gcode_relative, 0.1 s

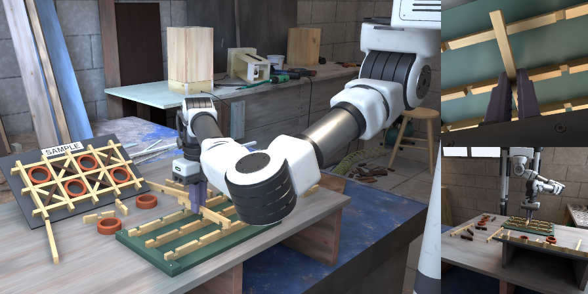R 622 78 57, 0 0 -100, -30 -96 0, 8. Base. Camera 91 888 515, 48 -82 -31, -86 -51 1

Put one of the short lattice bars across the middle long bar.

G91 G1 X0.9 Y0.9 Z-0.9 A0.0 B0.0 C0.0 S0.3
